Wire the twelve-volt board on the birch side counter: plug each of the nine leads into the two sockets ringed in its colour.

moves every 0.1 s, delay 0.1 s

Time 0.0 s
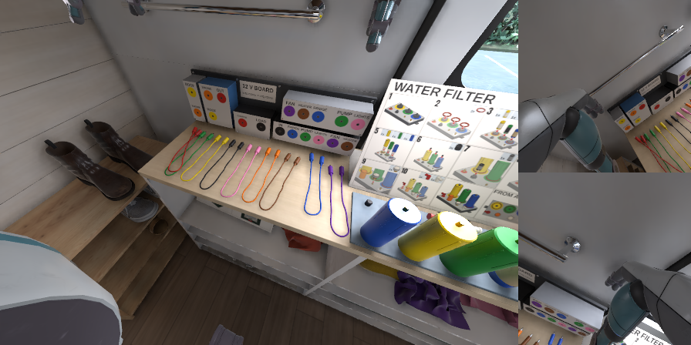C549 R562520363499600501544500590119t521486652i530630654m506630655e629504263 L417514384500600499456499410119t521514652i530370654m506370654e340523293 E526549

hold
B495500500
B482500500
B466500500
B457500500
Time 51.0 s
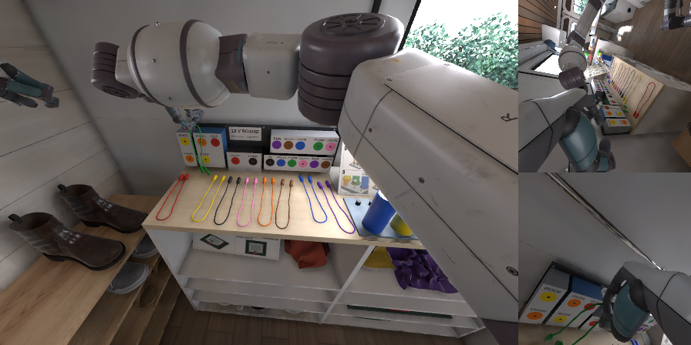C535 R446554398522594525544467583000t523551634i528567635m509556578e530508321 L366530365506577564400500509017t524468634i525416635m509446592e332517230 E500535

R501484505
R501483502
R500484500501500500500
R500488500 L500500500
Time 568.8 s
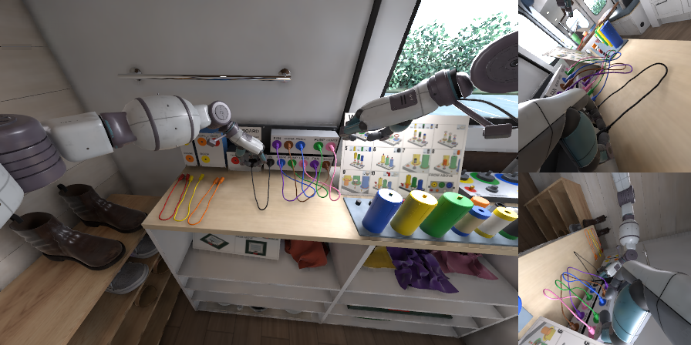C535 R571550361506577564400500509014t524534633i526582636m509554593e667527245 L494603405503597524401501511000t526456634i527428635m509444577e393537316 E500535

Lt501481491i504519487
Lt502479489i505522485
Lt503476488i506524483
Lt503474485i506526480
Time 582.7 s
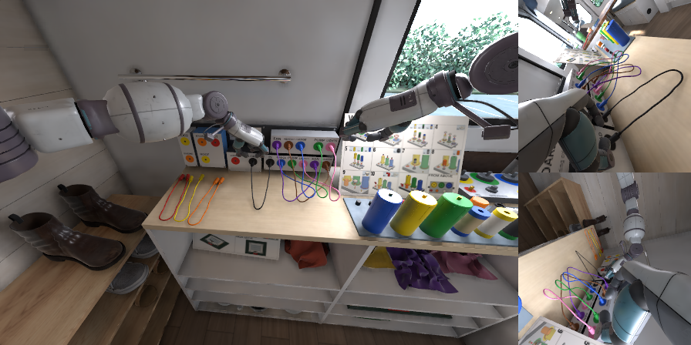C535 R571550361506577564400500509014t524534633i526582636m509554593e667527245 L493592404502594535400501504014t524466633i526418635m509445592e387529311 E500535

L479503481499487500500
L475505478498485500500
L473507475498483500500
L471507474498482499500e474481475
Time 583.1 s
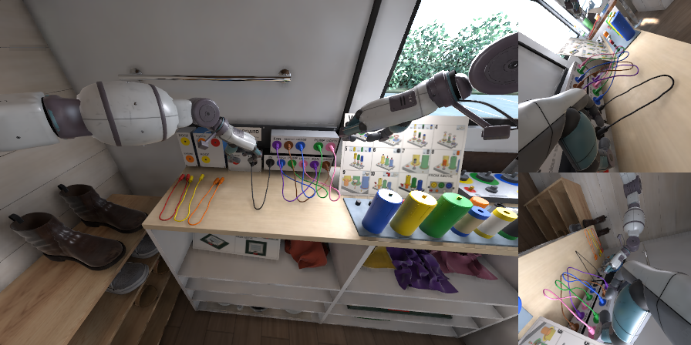C535 R571550361506577564400500509014t524534633i526582636m509554593e667527245 L483594395494594533401500483014t524466633i526418635m509445592e375522302 E500535

L471506473498481499500e476481475
L470506473498481499500e477485475
L470506474498481499500
L470507474497481499500
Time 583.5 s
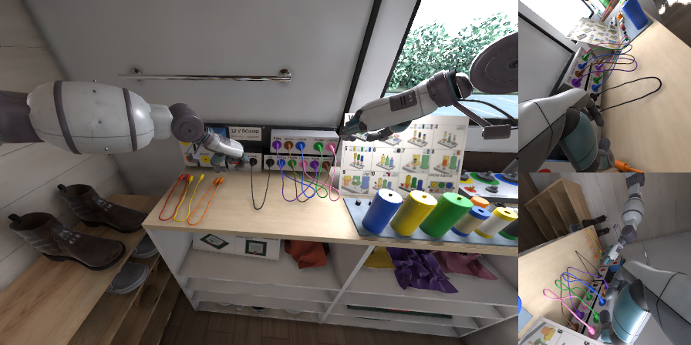C535 R571550361506577564400500509014t524534633i526582636m509554593e667527245 L471597384487595529409501458014t524466633i526418635m509445592e365516292 E500535

L470506474497481499500
L470507474498481499500
L470507474498482499500e478505475
L470507474498482499500e479506475
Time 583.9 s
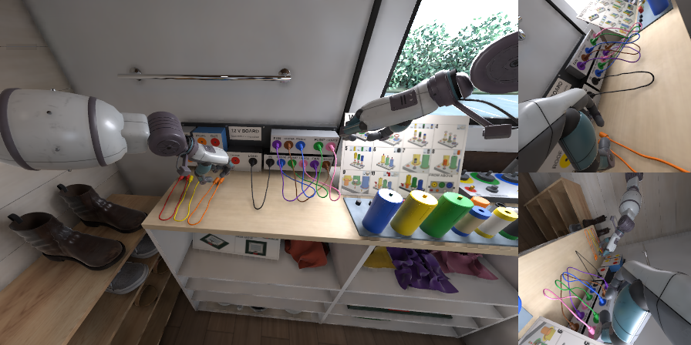C535 R571550361506577564400500509014t524534633i526582636m509554593e667527245 L460599375483596523422501438014t524466633i526418635m509445592e357517284 E500535

L470507474498481499500e480507475
L470508473498481499500e481510475
L470507474498481499500e482510475
L469506474499481499500e484510475
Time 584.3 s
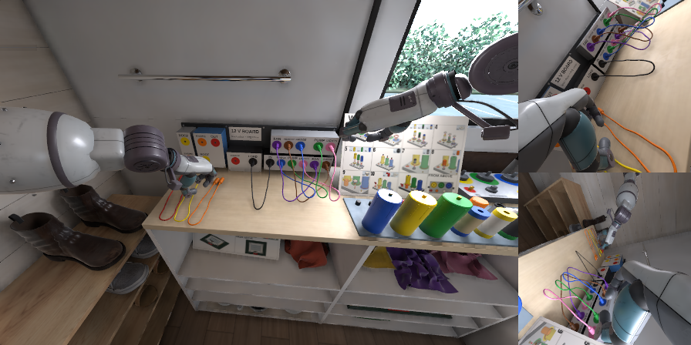C535 R571550361506577564400500509014t524534633i526582636m509554593e667527245 L447602364480597515441501419014t524466633i526418635m509445592e349521274 E500535

L469506474499481499500e484508474
L470507474499482499500
L471507476499482499500
L474506478499484499500
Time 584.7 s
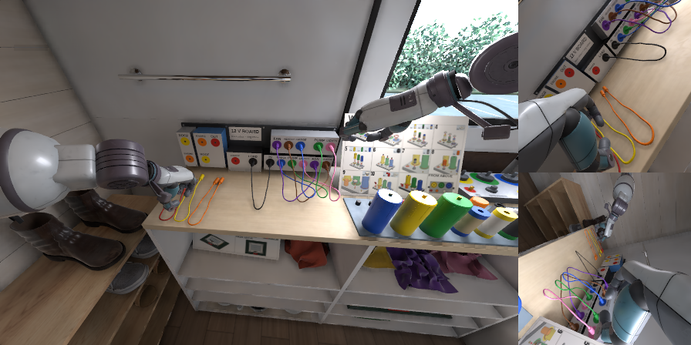C535 R571550361506577564400500509014t524534633i526582636m509554593e667527245 L433605352479597508467501406014t524466633i526418635m509445592e340526260 E500535

L478505481499487499500
L483504486499490499500
L488503490499492500500
L490502492499494500500
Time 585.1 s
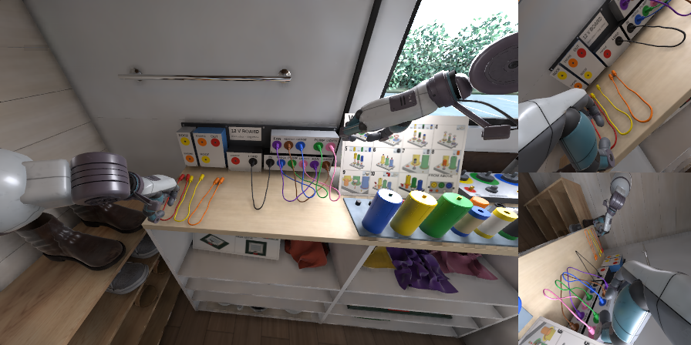C535 R571550361506577564400500509014t524534633i526582636m509554593e667527245 L425607345480598504483501401014t524466633i526418635m509445592e337529253 E500535

L492502493500495500500
L494501495
L497501498500498500500
hold
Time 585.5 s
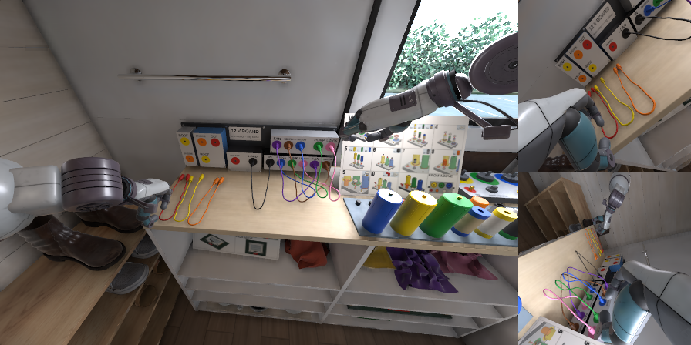C535 R571550361506577564400500509014t524534633i526582636m509554593e667527245 L422608342480598502490500400014t524466633i526418635m509445592e335531250 E500535

hold
hold
hold
L500507500
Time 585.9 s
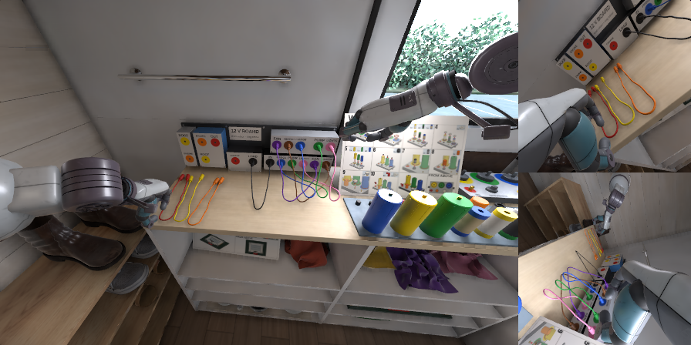C535 R571550361506577564400500509014t524534633i526582636m509554593e667527245 L421608342480598502491500400014t524466633i526418635m509445592e335531250 E500535

L500514500499501501500e502501505
L500518500e503499506
L501516500
L500514500
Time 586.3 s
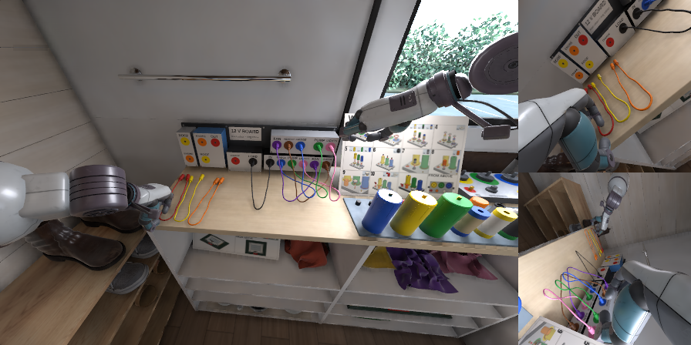C535 R571550361506577564400501509014t524534633i526582636m509554593e667527245 L421613342479598501490499400014t524466633i526418635m509445592e336531252 E500535

L500510500
L500507499
Lt500498500i500501501
Lt500495500i500504501
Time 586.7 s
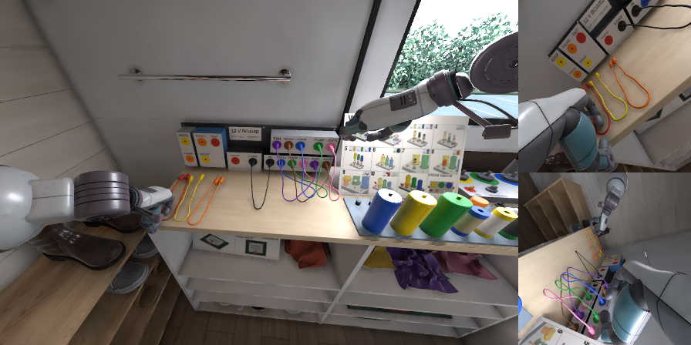C535 R571550361506577564400500509014t524534633i526582636m509554593e667527245 L421615342479598502490500400013t524465633i526418634m509445592e336532253 E500535

hold
hold
L500505499i500503501
hold
Li500503502
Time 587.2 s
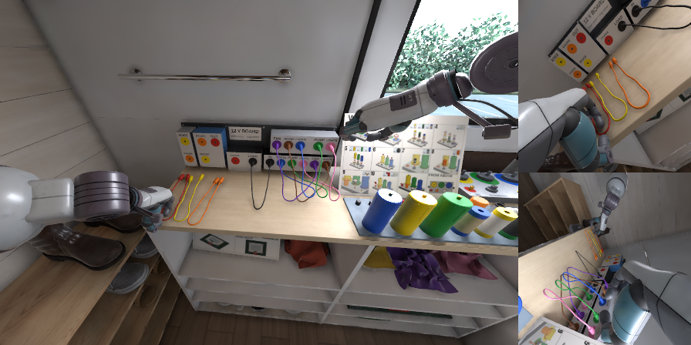C535 R571550361506577564400500509014t524534633i526582636m509554593e667527245 L422615342479598502490500400006t524460633i527423634m509445592e336532253 E500535

Lt500498501i500503502
Lt500497501
Lt500496500i500503501
Lt500496500i500504501
hold
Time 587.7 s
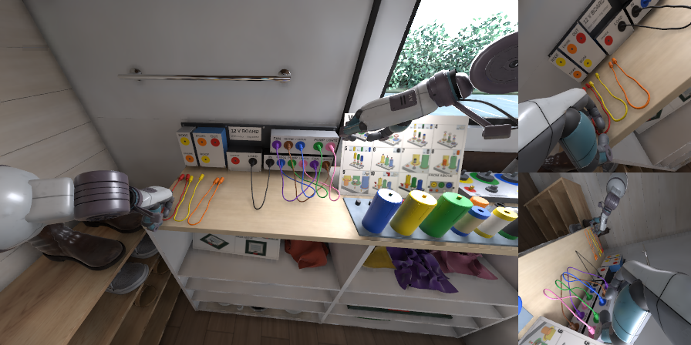C535 R571550361506577564400500509014t524534633i526582636m509554593e667527245 L422615342479598502490500400000t524457633i527427634m509445592e336532253 E500535

Lt500497500i500503501
Lt500497500i500503501
hold
Lt500497501i500503502
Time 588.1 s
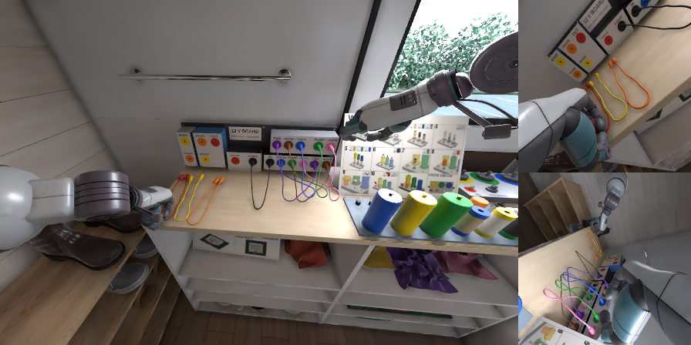C535 R571550361506577564400500509014t524534633i526582636m509554593e667527245 L422615342479598502490500400000t524453633i527430634m509445592e336532253 E500535

Lt500497501
Lt500497501i500503502
Lt501500500i500500501
Lt501497498i500502499m500500499
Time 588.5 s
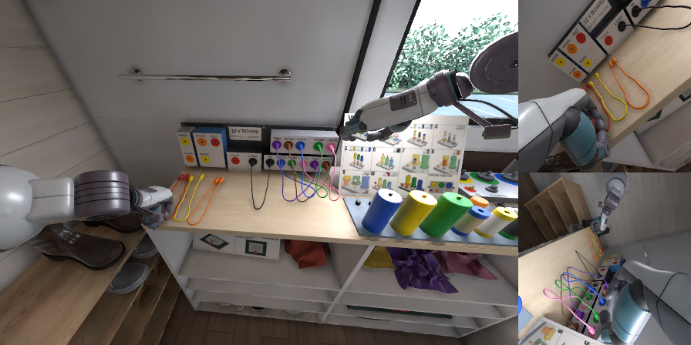C535 R571550361506577564400500509014t524534633i526582636m509554593e667527245 L422615342479598502490500400000t523451633i528433634m509445592e336532253 E500535

Lt502493497i501505498m500501496
Lt502491496i502508497
Li501508497m500500496
Lm500500496
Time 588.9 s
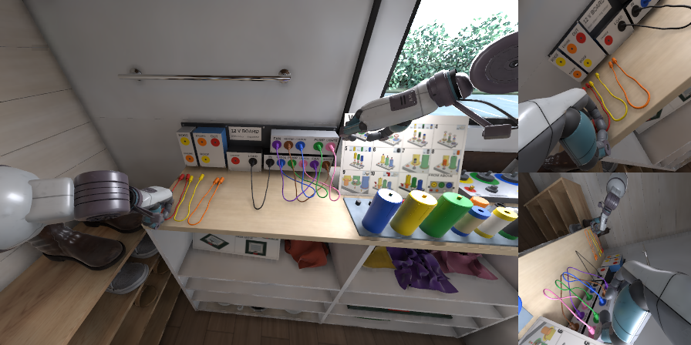C535 R571550361506577564400500509014t524534633i526582636m509554593e667527245 L422615342479598502490500400000t524450633i528433634m509446588e336532253 E500535

Lm500500496
Lm500500496
Lm500500496
L499504499m500500496
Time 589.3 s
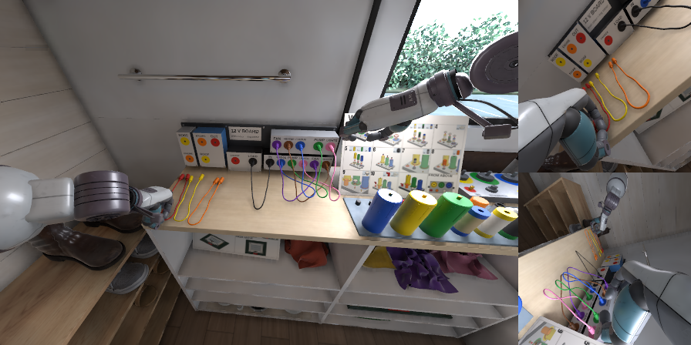C535 R571550361506577564400500509014t524534633i526582636m509554593e667527245 L422615342479598502490500400000t524450633i528433634m509446583e336532253 E500535

L499500499m500500496
L499494499m500499497
L500487500t502491495
L500480502t501492496i501507497m500499499
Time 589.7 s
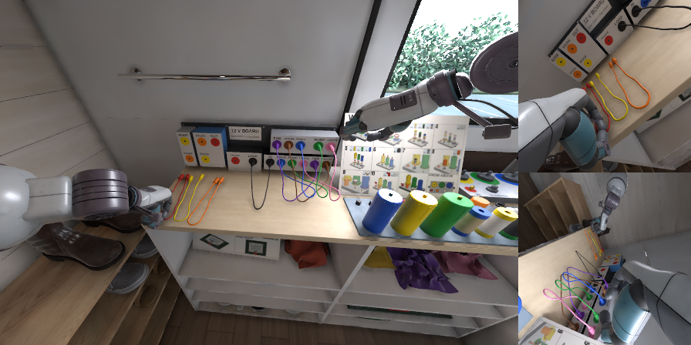C535 R571550361506577564400500509014t524534633i526582636m509554593e667527245 L421613342479598501490499400000t524450633i528433634m509445579e336531252 E500535

L500474507t501495497i501504498
L500469514t501496498i501503499e503486504
L500465520
L500462524
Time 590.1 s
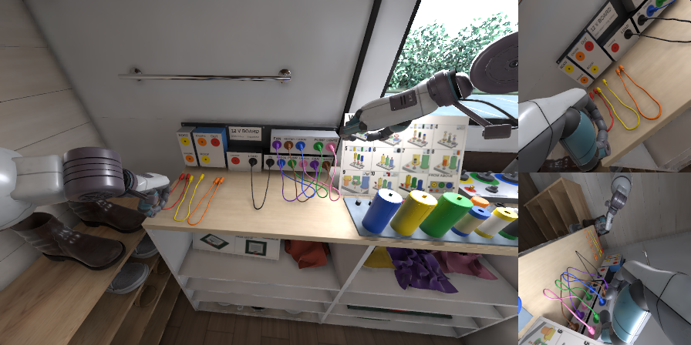C535 R571550361506577564400500509014t524534633i526582636m509554593e667527245 L422601347479598502490499400000t524450634i528434635m509444579e337527253 E500535

L500461525500499500500e505494511
L500462526501499500500
L500465527
L500466529502500500500
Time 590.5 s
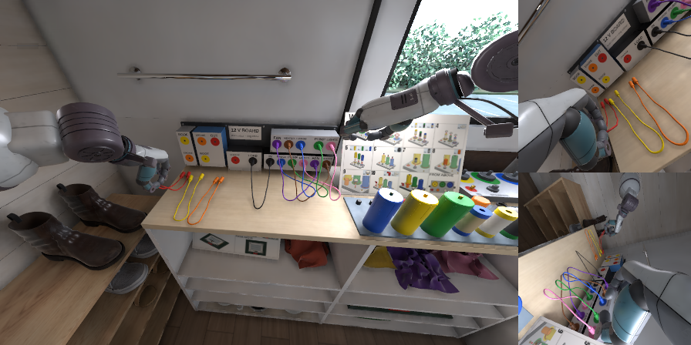C535 R571549360506577564400500509014t524534633i526582636m509554593e667527245 L422586356479598502491500400000t524450634i528434635m509444579e339524256 E500535

L500470529503500499500
L500473530504500499500e509487513
L500475531504500500500
L500477532504500500500
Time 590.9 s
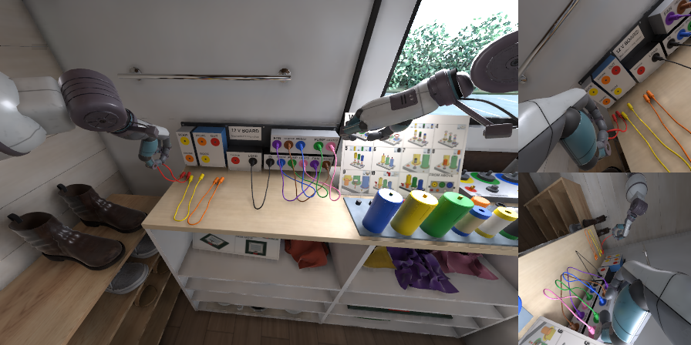C535 R571550361506577564400501509014t524534633i526582636m509554593e667527245 L422575368480598505491503400000t524450634i528434635m509444579e342520262 E500535

L500479532503500500500t501495497i500504498
L500479533504500500500i500503499
L500480531505501500500e509491512
L500482528507500499500i501504498
